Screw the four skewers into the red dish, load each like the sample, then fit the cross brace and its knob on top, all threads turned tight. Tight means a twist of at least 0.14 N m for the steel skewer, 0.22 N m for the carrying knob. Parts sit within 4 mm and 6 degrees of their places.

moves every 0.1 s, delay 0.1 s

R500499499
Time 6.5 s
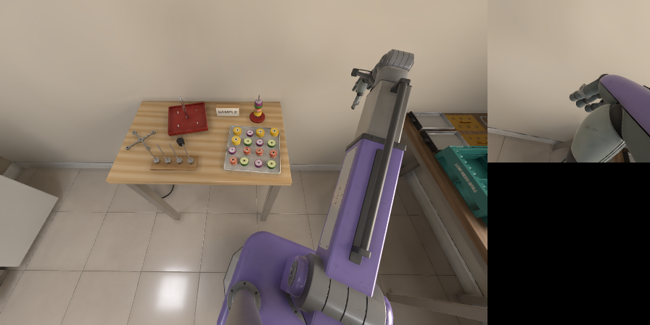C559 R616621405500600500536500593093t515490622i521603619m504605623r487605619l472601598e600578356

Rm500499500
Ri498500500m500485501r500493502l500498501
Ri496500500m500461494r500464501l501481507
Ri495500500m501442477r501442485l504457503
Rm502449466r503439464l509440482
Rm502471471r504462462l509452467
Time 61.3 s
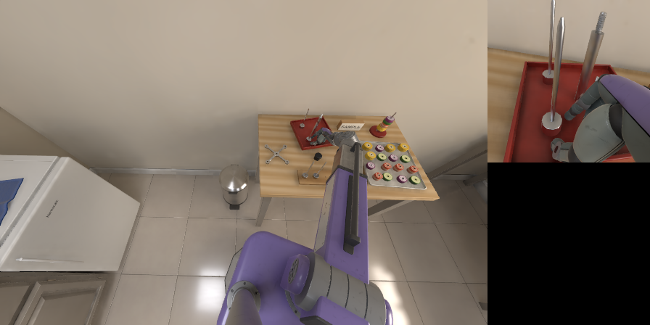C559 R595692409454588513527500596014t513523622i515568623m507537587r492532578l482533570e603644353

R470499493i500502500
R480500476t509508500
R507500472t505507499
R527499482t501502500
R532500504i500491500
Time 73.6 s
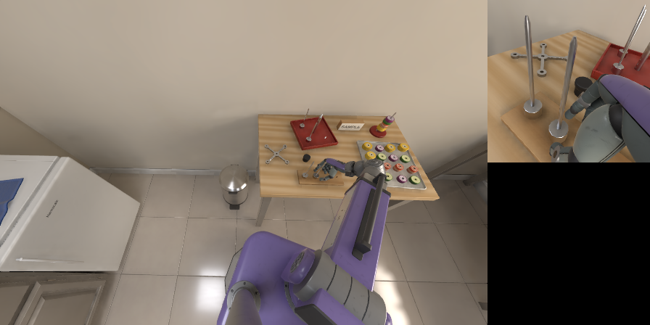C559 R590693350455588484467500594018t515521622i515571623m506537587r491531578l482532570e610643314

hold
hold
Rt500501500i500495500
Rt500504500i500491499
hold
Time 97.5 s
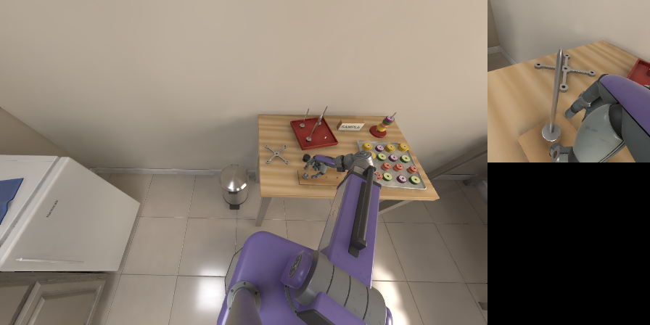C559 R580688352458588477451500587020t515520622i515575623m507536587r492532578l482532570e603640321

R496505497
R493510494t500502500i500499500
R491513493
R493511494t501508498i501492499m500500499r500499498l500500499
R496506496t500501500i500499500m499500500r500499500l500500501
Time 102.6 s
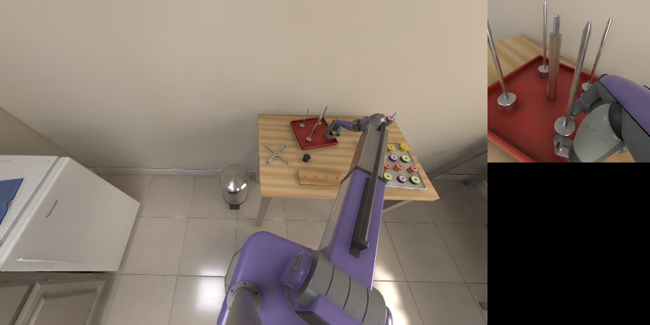C559 R616690411454587484467500594003t516531621i516566622m507533570r492528564l483530556e638643373

R500505499
R500504499
hold
Rt503519493
hold
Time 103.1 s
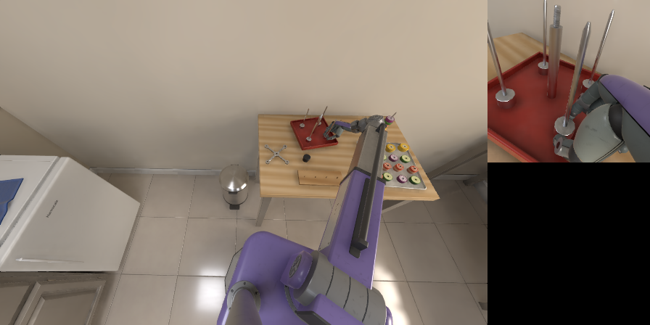C559 R616692411454587484467500594004t516531621i516566622m507533570r492528564l483530556e638645373

hold
Rt501510497i501489498r500500499
Rt500500499i500501500r500501500
R500497498t500499500r499500500
R499498497r499500500
R496499489r500500499
R495501482
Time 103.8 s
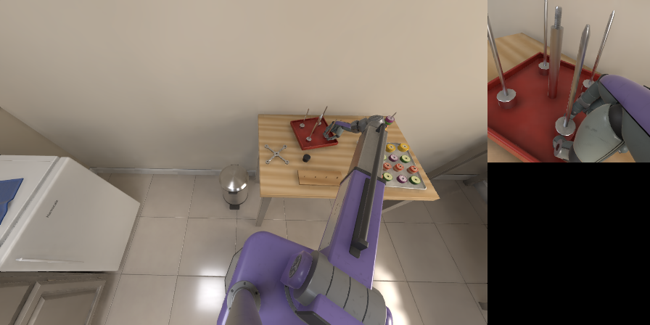C559 R616692410454587484467500594008t515529621i516571623m507533570r492529565l483530556e637645372

R509501489t500501500i500495500r500500499
R525501503i501490499
R521500520i501484499
R503500527i501482498
R478499517t500499500i500492499m500500502r500500501l500500502
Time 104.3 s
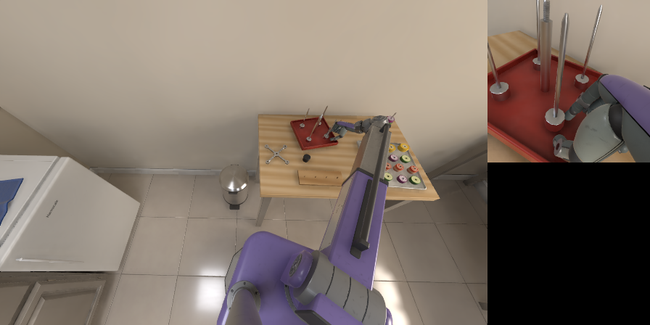C559 R620692414454587484467500594003t515530621i516565622m507533570r492529565l483530556e641646377

R468499498t500496500i499503500m500501507r500501507l500499505
R478499477t504498501i499506501l500500508
R495501469t511503501m500502505
R520500480t507505500i500501500m500501503r500501503l500501504
R532499500t501501500i500501500m499501503r500501503l500501504
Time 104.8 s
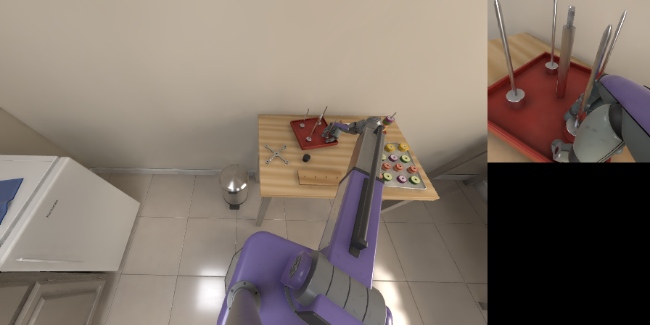C559 R615692408454587484467500594015t516525622i516576623m507534577r492530572l483530564e637645370

R524500520t499500500i499492499m499501506l500501503
R504499528i499487499m500501503
R479498517t499500500i500494500m500501503r499500501l500501502
R468498498i500500501m500501503r499500502l500501502
R478499477m500501504l500501502
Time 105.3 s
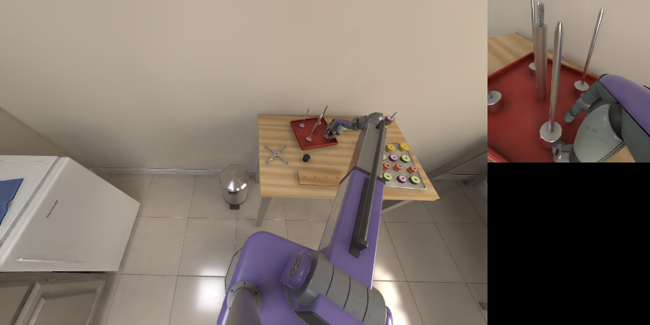C559 R613692414454587483466500594018t510519622i515568623m506536583r491531576l482532568e637645377

R497500469t507507500i500502500l500501502
R521499480t504506500
R532499500t501501500m500500501l500500502
R524500520i499492499
R504499528t499499500i499488499
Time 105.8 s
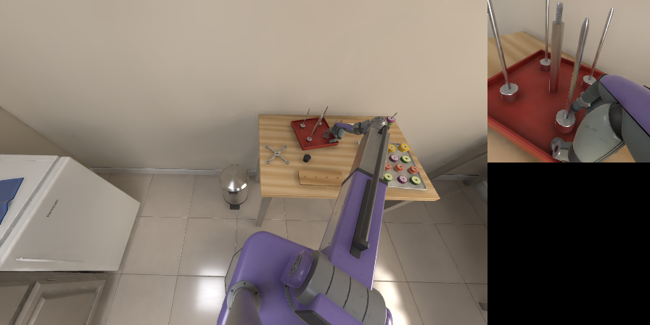C559 R621692411454587484467500594014t516526622i515573623m507536586r491531578l482532569e642646373

R479498518i500495500
R468498498i500500501r500501500
R478499477
R496500469t508507500i500501500
R521500480t505506499i500501500
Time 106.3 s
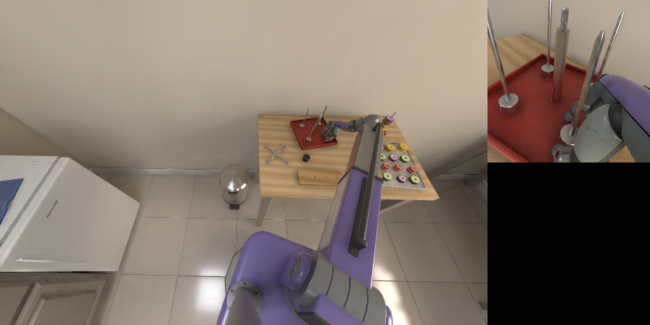C559 R613692409454587484467500594014t514524622i515569623m507536586r491532578l482532570e635645371

R533499500t501502500m500500501
R525500520t499500500i500493500
R504499528t499499500i500488499
R478498518i500495500
R468498498i499500500l500501501
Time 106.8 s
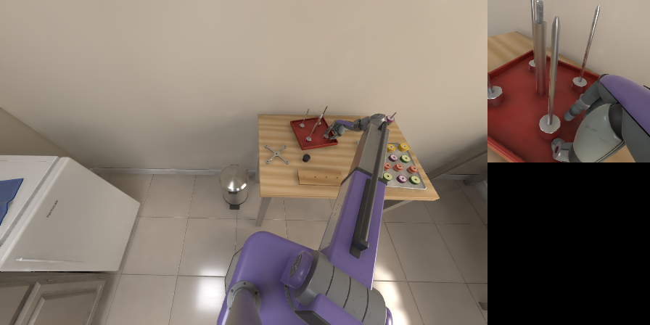C559 R616692415454587484467500594016t509521622i515568623m507536587r491532578l482532570e639645378

R479499477
R497500469t509507500i500501500
R521500480
R532499500t501502500
R524500520t499500500
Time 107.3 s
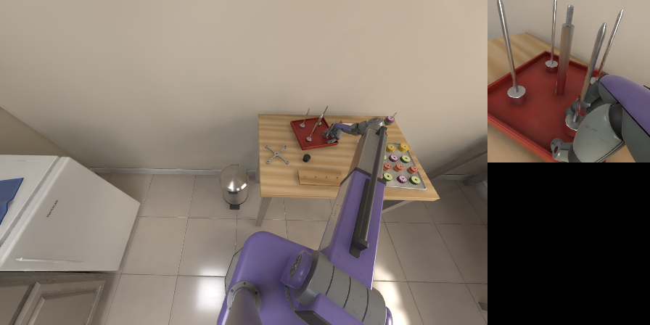C559 R619692409454587484467500594017t516526622i515580623m507536587r491532578l482533570e640645371

R503499528i500488499
R478498518i500495500
R468498498i500499500
R479499477i500501500
R496500469t509506500
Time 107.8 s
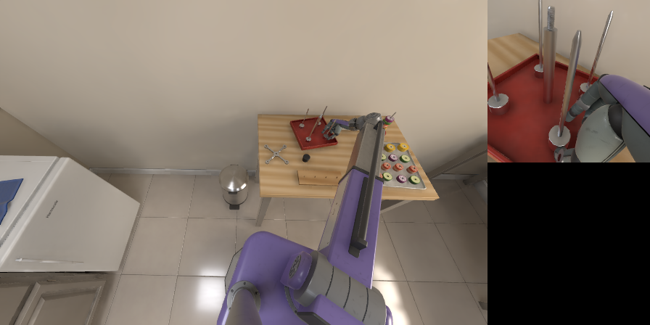C559 R613692411454587484467500594015t513523622i515569623m507536587r491532578l482533570e635645375

R520500480t505506499i500501500
R532499500t501502500
R524500520t499500500i499493499
R504499527i500489499
R479498518
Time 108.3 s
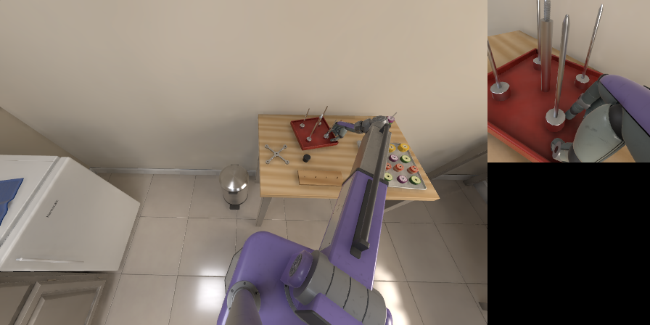C559 R620692414454587484467500594012t515525622i515570623m507536587r491532578l482533570e641646377

R468498498i500500501
R479499477
R497500469t508507500
R521500480
R532499500t501502500
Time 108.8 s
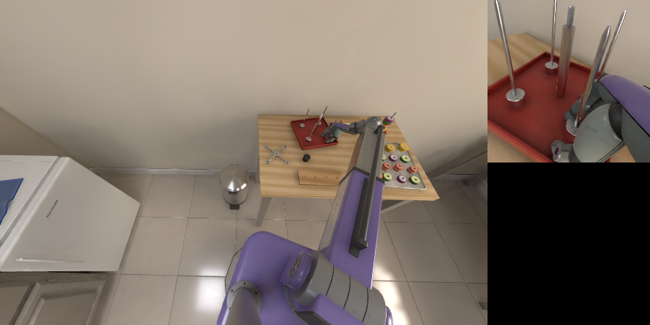C559 R615692408454587484467500594016t515525622i516577623m507536587r491532578l482533570e637645370

R524500520
R504499528t500499500i500488499
R478498518i500495500
R468498498i500499500
R478499477t502502500i500502500
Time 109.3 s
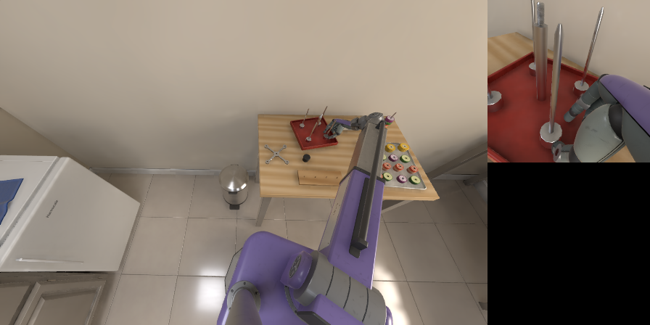C559 R615692415454587483467500594019t509519622i515568623m507536587r491532578l482533570e637645377

R497500469t507507500
R521499480t504506499
R532499500t501502500
R524500520i499492500
R504499528t499499500i499488499
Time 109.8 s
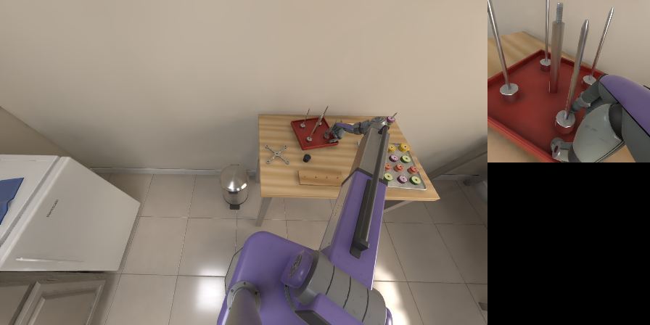C559 R621692411454587484467500594014t516526622i515573623m507536587r491532578l482533570e642646373

R479498518i500495500
R468498498i500500499
R479499477t502502500i500502500
R495500468t508507500
R512500479
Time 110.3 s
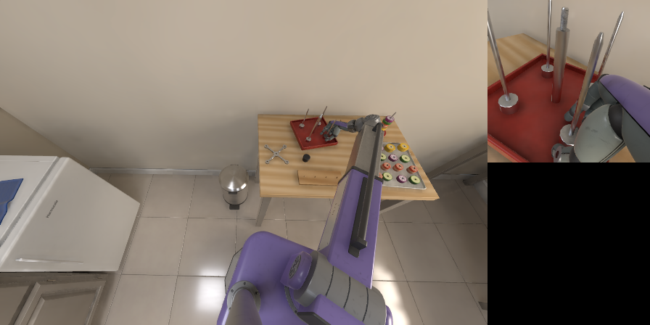C559 R613692409454587484467500594014t515524622i515570623m507536587r491532578l482533570e635645371

R518499496t501501500
R515500504
Ri499491499
R504499498t499500500i499489499
Ri500487499
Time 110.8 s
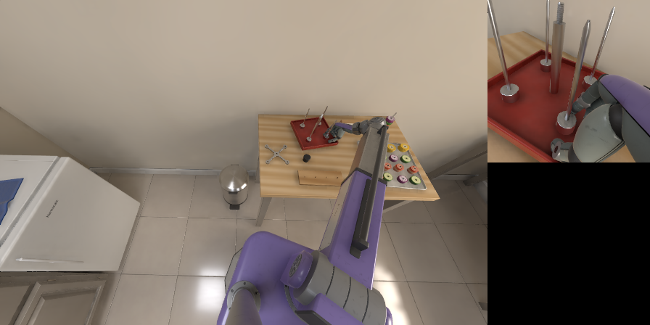C559 R618692409454587484467500594017t516525622i514578623m507536587r491532578l482533570e639645371

Ri501486499
Ri502484499
Ri502483499
R507499498i502482498
R515499498i503480498
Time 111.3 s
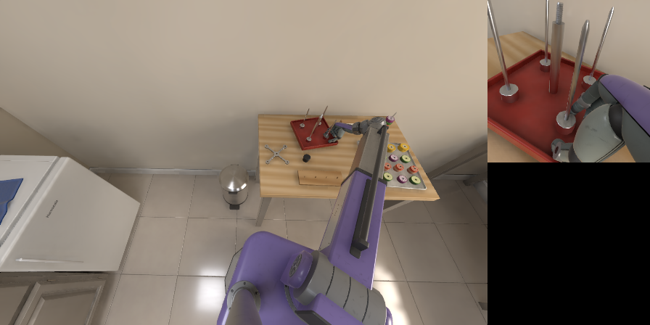C559 R619692409454587484467500594016t515525622i514576623m507536587r491532578l482533570e639645371

R514499508i503480497
R502498522i503481497
R483499522
R469499507i499503501
R474499485i498511503
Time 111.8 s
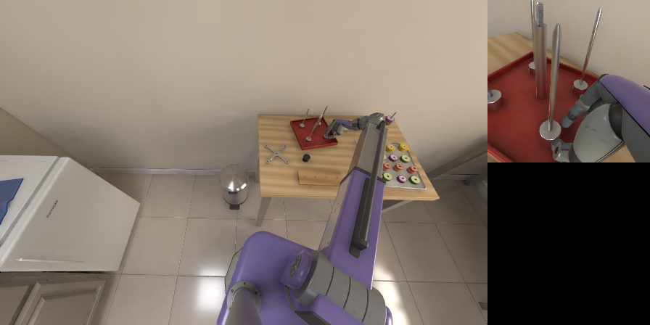C559 R616692415454587484467500594011t509520622i517558621m507536587r491532578l482533570e638645377

R489500470t506505500i498512502
R512500474t507508499i499508501
R531499491t502503499
R529499513t500501500
R513500527t499499500i499489499
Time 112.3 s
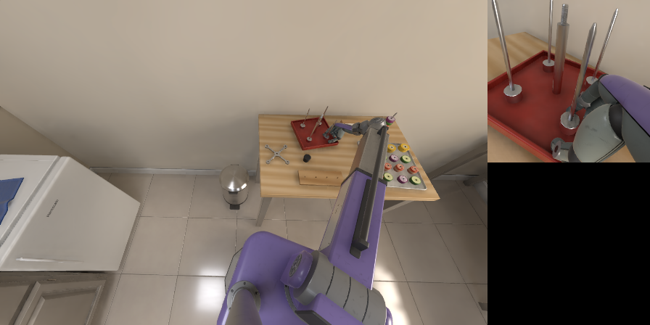C559 R621692410454587484467500594015t516526622i515576623m507536587r491532578l482533570e642645372

R488499523i500491499
R469499507i500498500
R473498484i500501500
R488499469t506505500
R512500475t507508500i500501500
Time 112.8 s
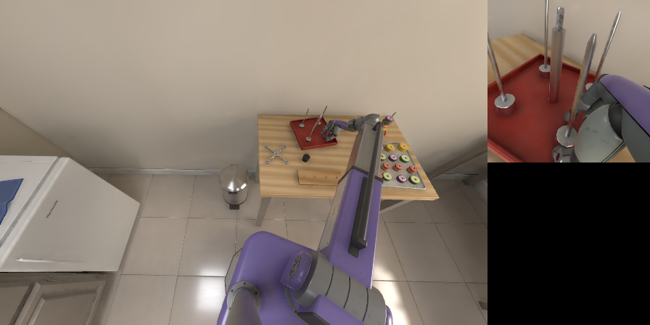C559 R613692410454587484467500594015t514523622i515569623m507536587r491532578l482533570e635645372

R531499492t502503500
R529500513t500501500
R514500527t499499500i499489499
R488499523i500491499
R469498507i500498500
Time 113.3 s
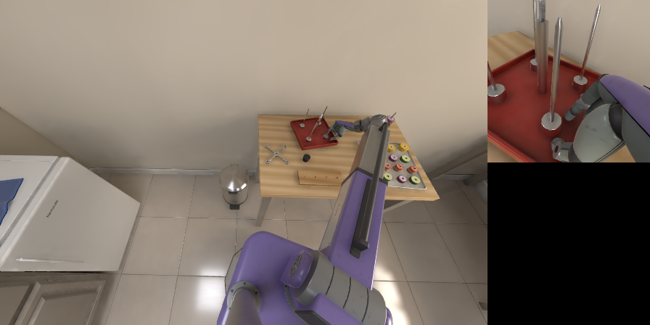C559 R619693415454587484467500594012t515525622i515568623m507536587r491532578l482533570e640646378

R473498484i500501500
R488500469i500502500
R512500474t508508500
R530499492t502503500
R528499514t500501500
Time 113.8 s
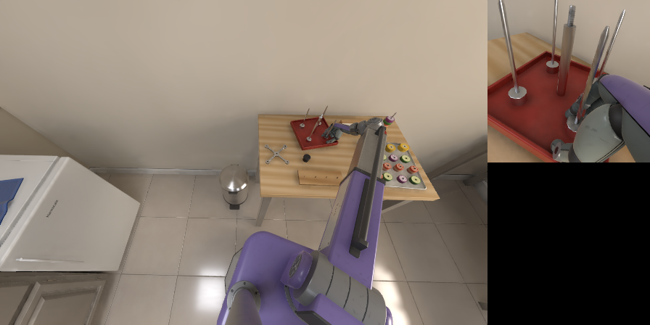C559 R619692409454587484467500594017t516526622i515579623m507536587r491532578l482533570e639645370

R514500528i499489500
R493499524i500491499
R482499508t500499500i500498500
R483498495i500501500
hold
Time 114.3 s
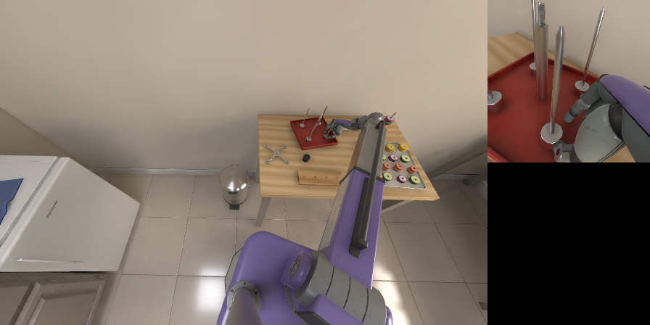C559 R616692415454587484467500594012t508525621i515569623m507536587r491532578l482533570e638645377

R494500497t509500501i500501500
Rt512500501
Rt514501501
R496500496t515501501
R498501491t517501501
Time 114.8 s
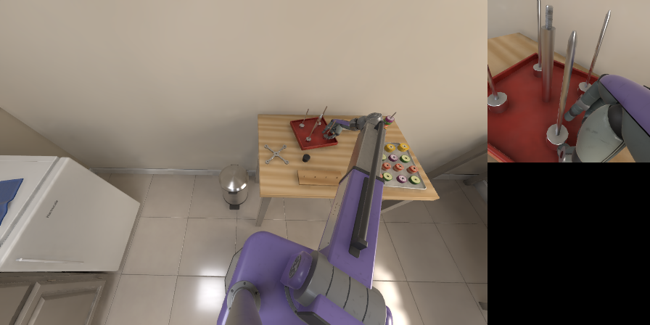C559 R616692414454587484466500594014t507524621i515570623m507536587r491532578l482533570e637645377

R499501487t512500501i500495500
R500500490t504502500i501493499
Rt496501499i501493499
Rt497505499
Rt500518495i503481496m500499497r500499496l501499498
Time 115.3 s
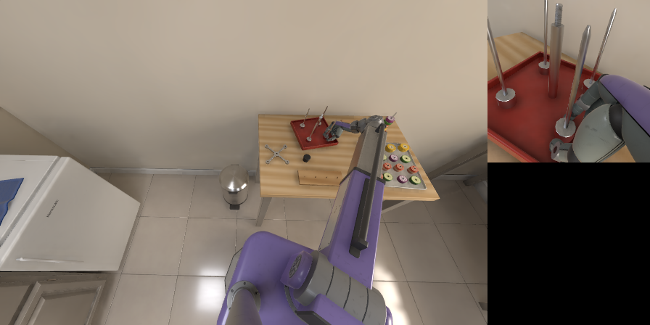C559 R616692411454587484467500594009t516527621i515566623m507536587r491532578l482533570e638646373

Rt503531487i506467488m500498496l501499496
Rt504537481i508457480m500498496r500499496l502499496
Rm500498496r500499496l502500496
R501498498500501500500t506537480i509457479m500498496r500499496l502500496
R501498498500506500500m500498496r500499496l501500496
R501498497500512500500m500499496r500499496l501499496
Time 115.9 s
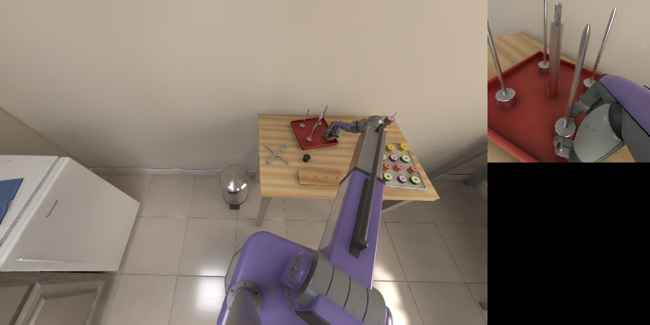C559 R616693411454587484468500595004t515530621i515565623m507533580r491530573l483531563e637646373

R501498497501515500500m500499496r500499496l500499496
R502498497501516500500m500499496r500499496l500500496
R502498497500516499500t507536481m500499496r500499496
R502498497500515499500m500499496r500500496
R502498498500510500500m500500497r500500496
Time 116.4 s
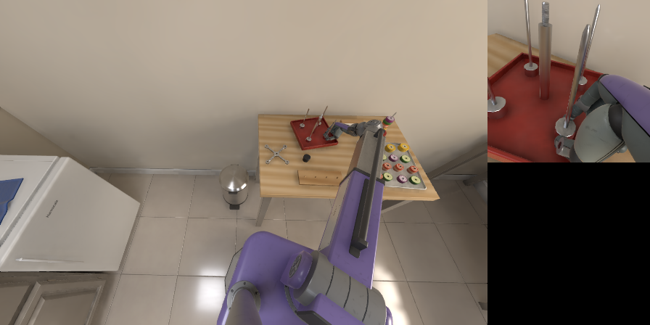C559 R616692411452588496493500600002t513531621i516565623m507531574r492529567l483531557e632645365

R502499498501505500500
Rt510535481m500501498r500500497
hold
Rt510534482i508459481
Rt504518493i503479494r500500499
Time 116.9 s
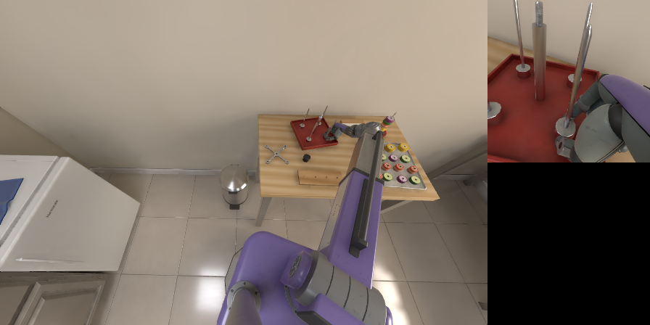C559 R616693411452587498497500600003t513531621i516566623m507532571r492529565l483531557e631645364

R502498498t499500500i500501500m500500501r500500501
R502497498t499500500
R501497499t499499500i499500500
R501497499i500499500r500500499
R500497499t500499500i500499500
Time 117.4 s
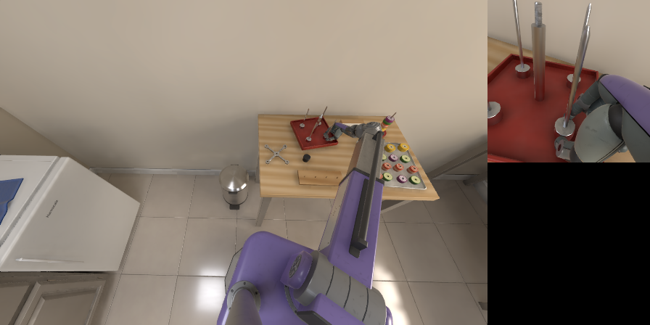C559 R616692411452588499497500600007t512529621i516569623m507532572r492529566l483531557e631645363

R502491499500501500500t500495500i500504500m500500502r500500501l500500501
R505484499t501490500i499508499m500501508r500500504l500499505
R514478496500506500500t502492501i499509500m500501506r500500506l500499507
R525477493500512500500i499504500m500501504r499502508l500500506
R533479490500517499500i500499500m500501503l500501504
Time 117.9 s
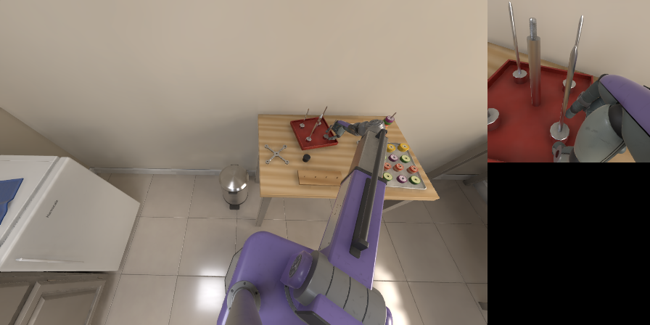C559 R620686411452588501503500600020t514520621i515577623m507533578r492529571l483530562e633639361

R536484488500519499500t501500500r500502505l500501503
R535489488500519499500m500501503r500501503l499502507
R533492488500519499500m500501503
R531494489500520499500m499501503
R530495488500520499500t500499500i499501500m499501503
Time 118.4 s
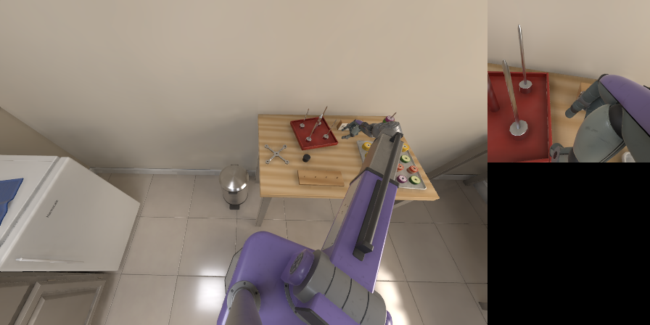C559 R638680406456588517537500593020t515520622i515575623m507534583r491531578l482532570e637634350

R530496489500520498500t500496500i499505500m500501503
R530498489499519498500t501493500i500507500m500501503
R529499489499519499500t500494500m500501502
R531500488499520499500
R532501488500520499500m500501501
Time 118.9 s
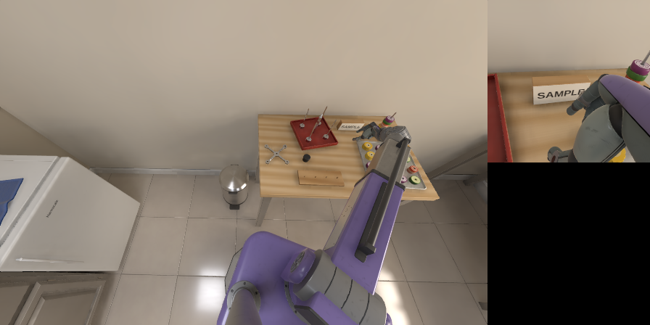C559 R654679401465589530565500576030t515513622i515582623m506536586r491531578l481532570e639633344

R533504488499520499500
R533508489499519499500
R532512489499518499500
R525516491499514499500
R514518494500509499500
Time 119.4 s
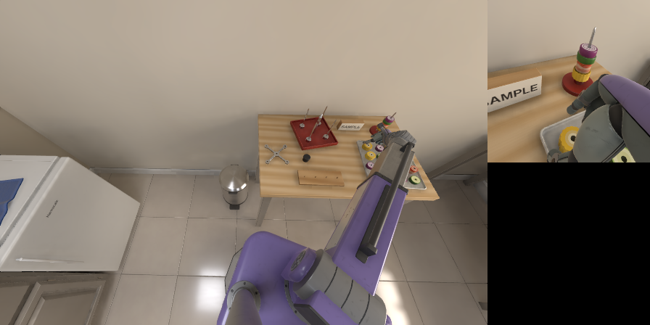C559 R669684396476590538585501553031t515513622i515582623m506536587r491531578l481532570e643636342

R505514497500505499500
R501506499
hold
hold
R499500499
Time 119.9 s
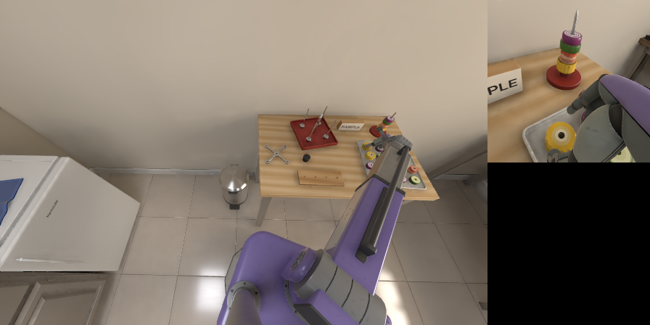C559 R671688396479590539587500549031t515513622i515582623m506536587r491531578l481532570e642640342

R499506499
R498512499t501501500i500498500
R499515500i500497500l501500500
R499513500t500505500i500493500m500499497r500499497l501499498
Rt500501500i500499500m499500500r500501500l501500501
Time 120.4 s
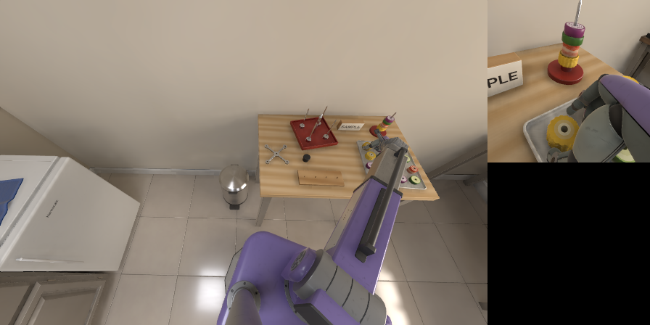C559 R671693396479590539587500549028t515514622i515579623m506536586r491531578l482532570e642644342

R499502499m500500501r500500501
Rt500499500r500500501
R500499499t500501500i500496500
Rt500504500r500500499
Ri500495500
Rt500503500i500495500
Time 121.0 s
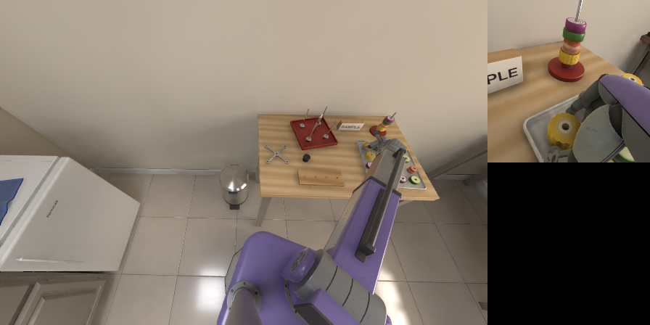C559 R670694396479590539587500549023t515517622i516576623m506536587r491531579l482532571e642645342

Rt500502500i500495500
Rm500500499l500500499
Rt500505499i500495499m500498496r500499496l501499497
Rl501499496
Rt500509499i500492499m500498496r500499496l502499496
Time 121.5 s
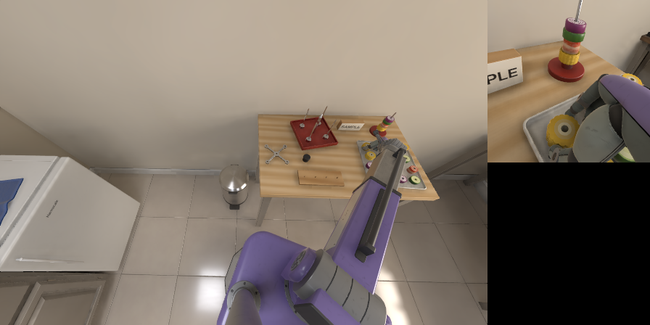C559 R670694396479590539587500549021t515518622i515573623m506535584r492531576l482531568e642645342

Rt500508499m500498496r500499496l502499496
Rm500498496r500499496l501500497
Rt500507499m500499496r500499496l501500498
Rr500499496l500500498
R500498499
R500489499m500500497r500500497l500501499
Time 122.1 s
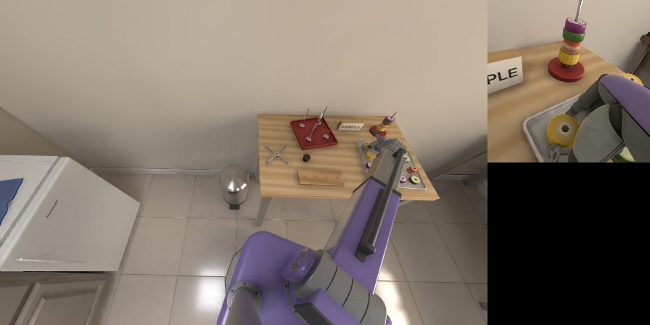C559 R671693396479590539587500549019t515518622i515573623m507533578r492529570l483530562e642645342

R499477500
R492463506500502500500
R484456513500504500500r500500497
R474455521500506500500
R466460527500507500500
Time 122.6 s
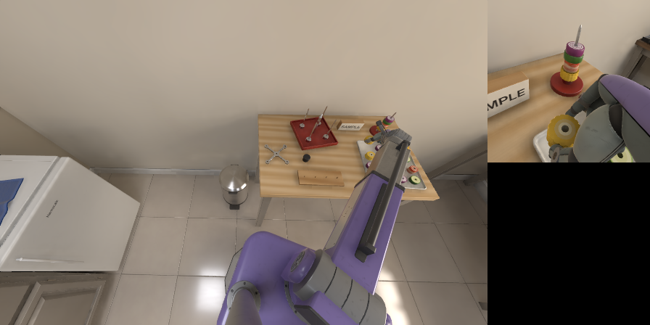C559 R664676402481590539590500544019t515518622i515573623m507533576r492529568l483531561e636631346

R459465530500508500500
R456468531500509500500
R453471529500509500500
R451474528500510500500
R449475526501510500500
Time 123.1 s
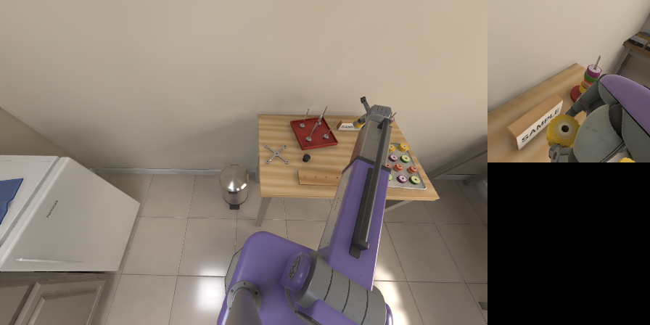C559 R644662415487590541595500530019t515518622i515573623m507533576r492529568l483531561e613618361

R448477524501510500500
R447479521500510500500
R446481519500510501500
R443483517500509501500
R442484515500509500500
